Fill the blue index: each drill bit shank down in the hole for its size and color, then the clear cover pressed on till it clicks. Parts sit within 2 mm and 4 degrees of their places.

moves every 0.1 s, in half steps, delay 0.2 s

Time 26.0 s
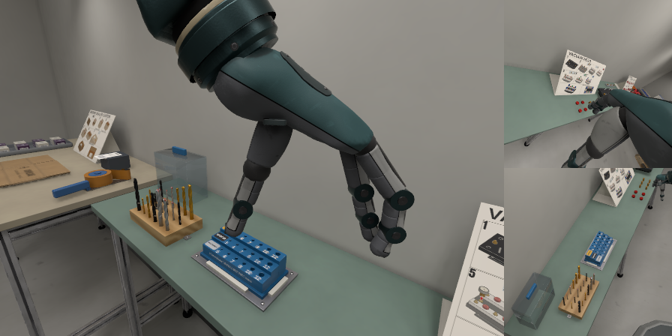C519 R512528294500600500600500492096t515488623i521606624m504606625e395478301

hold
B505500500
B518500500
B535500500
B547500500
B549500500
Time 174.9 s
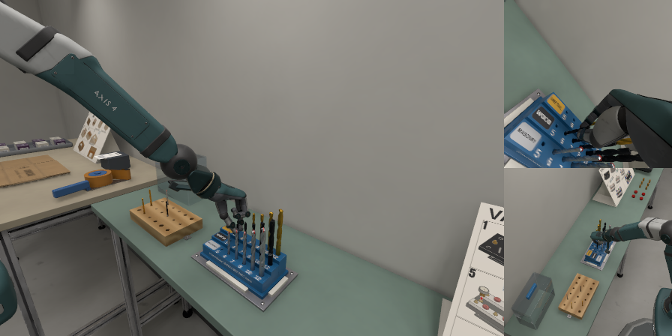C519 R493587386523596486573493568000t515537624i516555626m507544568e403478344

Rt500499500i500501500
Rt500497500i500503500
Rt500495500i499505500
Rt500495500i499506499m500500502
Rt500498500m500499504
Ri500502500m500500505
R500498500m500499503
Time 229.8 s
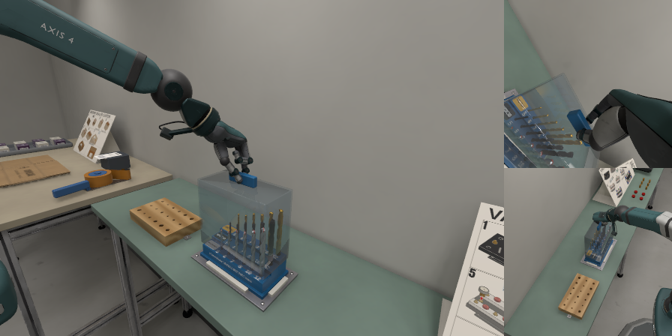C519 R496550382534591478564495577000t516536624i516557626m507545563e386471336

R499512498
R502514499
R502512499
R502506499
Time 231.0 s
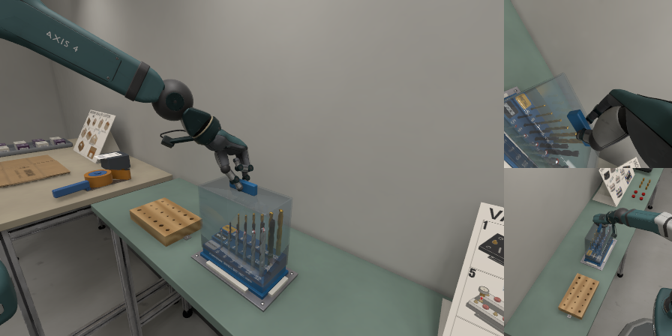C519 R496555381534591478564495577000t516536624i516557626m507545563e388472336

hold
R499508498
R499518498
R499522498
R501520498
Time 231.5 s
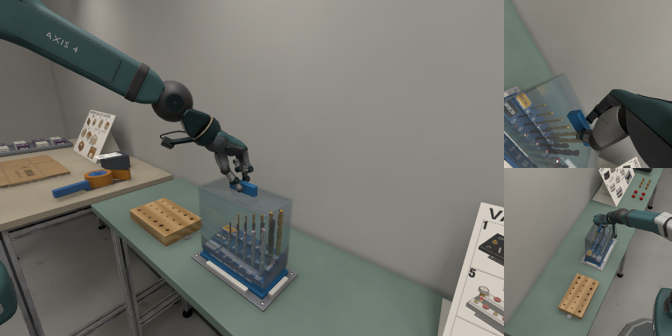C519 R496556381534591478564495577000t516536624i516557626m507545563e388472336

R501520498
R501520498
R501518498
R503524495498500501500
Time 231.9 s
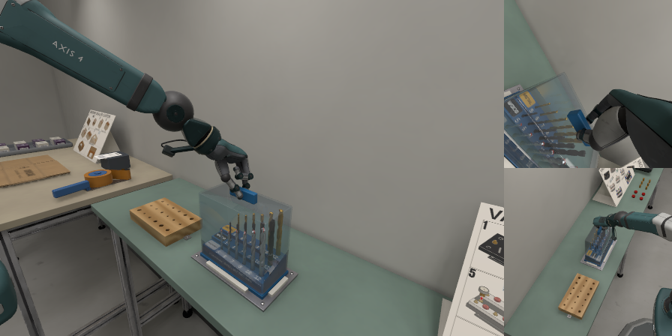C519 R496560381535591478564494577000t515536624i516557626m507545563e390472337

R503528497
R503530497t507542475i510456470
R503530497
hold
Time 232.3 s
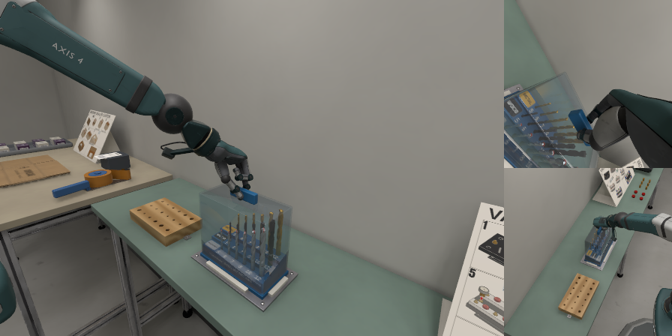C519 R496560381536591478564494577000t515536623i516558626m507545563e391472337

hold
R503520497
R501512498
R502504499
R502498499
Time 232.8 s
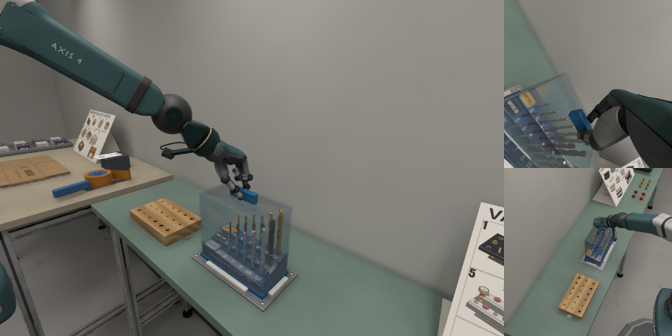C519 R496560381535591478564494577000t515537623i516559626m507545563e391472337

R501494498
R499490498
hold
hold
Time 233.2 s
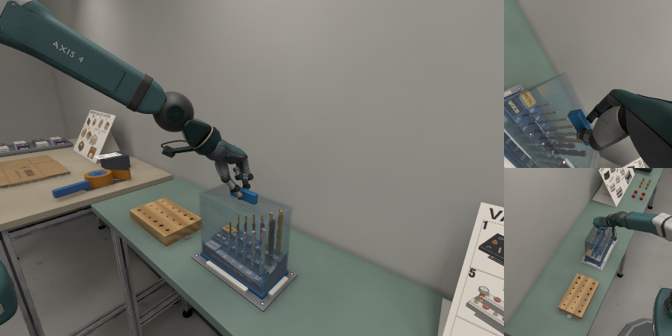C519 R496560381534591478564495577000t516537623i516558626m507545563e390472337

R499492498t503533484i507464480
Rt501512496i502487495
Rt500499500i500501500
Rt500498500i500504500
Rt500496499i500505500
Rt499486500i499514499m500499505
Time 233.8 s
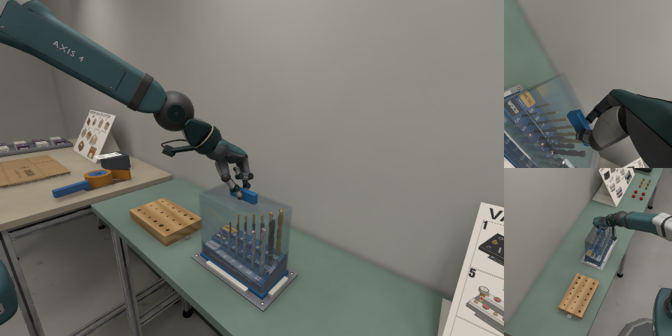C519 R496560381534591478564495577002t516535624i516559626m507545563e390472337

Rm500499504
Rt499491501i499508500m499499509
Ri500501500
R500502500500500500500m500500506
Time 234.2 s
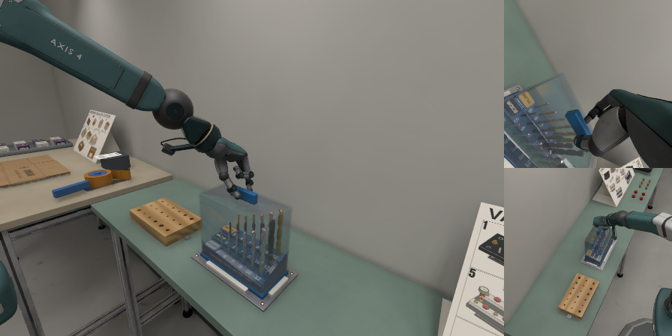C519 R496559381535591478564495577019t515524624i515571625m507544566e390472337

R500500500
R500488500
R500472500
R493450498
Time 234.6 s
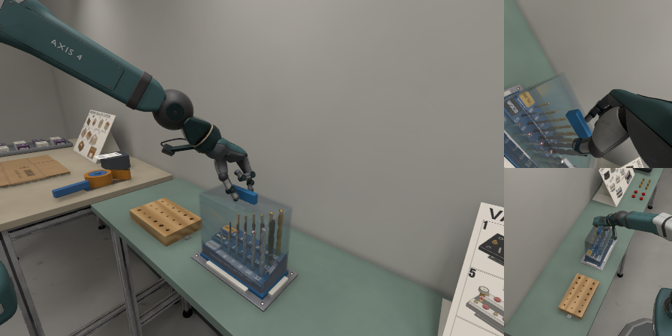C519 R496559381534591478564495577022t515521625i515573625m506543573e390472337

R483430492
R462426484
R443436475
R438454474
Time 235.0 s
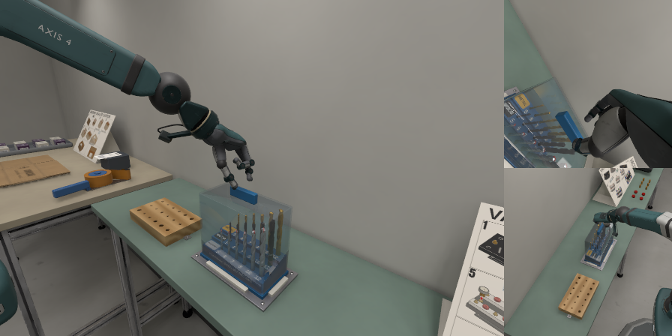C519 R495549380535591478564495577022t515521625i515572625m507543574e385471335

R446470478
R463484486
R478490490
R490496495
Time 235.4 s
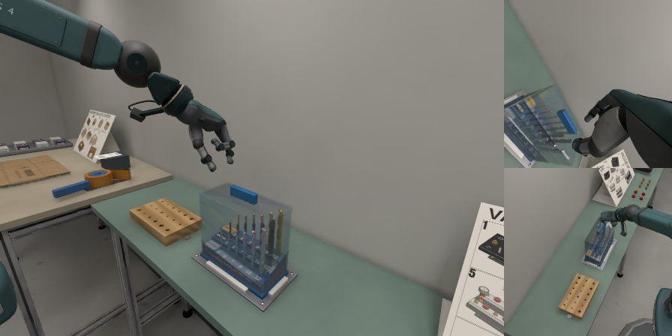C519 R483539375535591478564494577022t515521625i515572625m507543574e371469329

hold
hold
hold
hold
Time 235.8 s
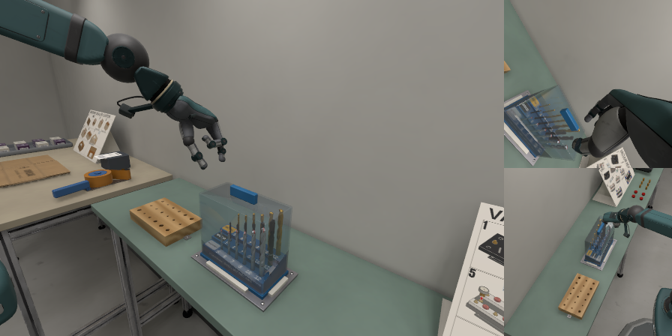C519 R480538374535591478564495577022t515521625i515572625m507543574e368469327

hold
hold
hold
hold
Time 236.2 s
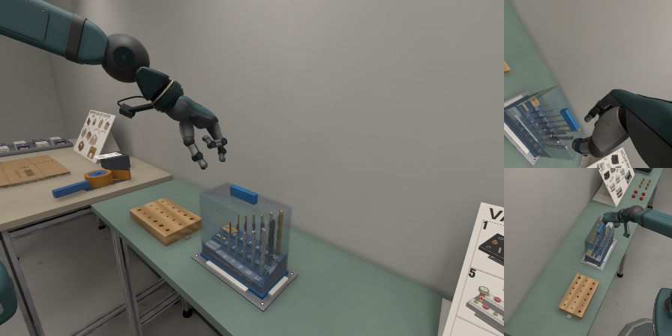C519 R480538374534591478564495577022t515521625i515572625m507543574e368469327

hold
hold
hold
hold
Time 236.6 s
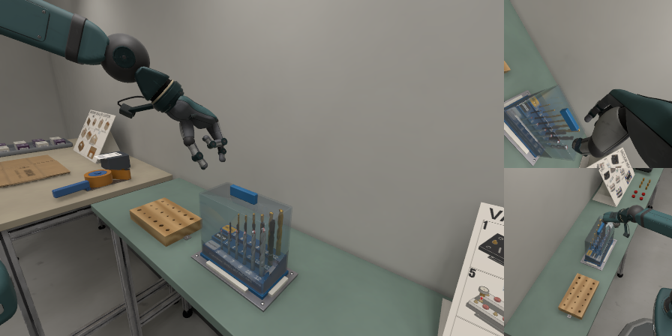C519 R480538374534591478564495577022t515521625i515572625m507543574e368469327

done
